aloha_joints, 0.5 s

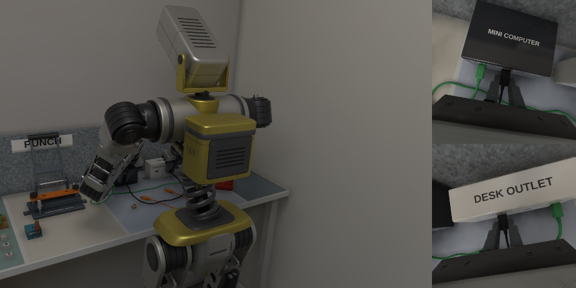R joints 72 37 -103 92 -134 55 -109, 527 -160 49, 46 2 -89, 5 -100 0, 18. L joints 31 9 -46 87 7 -84 48, 515 62 48, 48 3 -88, 5 -100 0, 18. Torso joints 476. Base. Camera -860 550 707, 78 -54 -32, -54 -84 8
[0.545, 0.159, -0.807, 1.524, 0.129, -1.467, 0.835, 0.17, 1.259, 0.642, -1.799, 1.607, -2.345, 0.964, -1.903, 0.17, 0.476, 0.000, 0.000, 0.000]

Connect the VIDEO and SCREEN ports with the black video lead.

[0.516, 0.174, -0.814, 1.569, 0.099, -1.455, 0.852, 0.00, 1.249, 0.665, -1.799, 1.652, -2.396, 0.968, -1.865, 0.00, 0.476, 0.001, 0.000, 0.000]
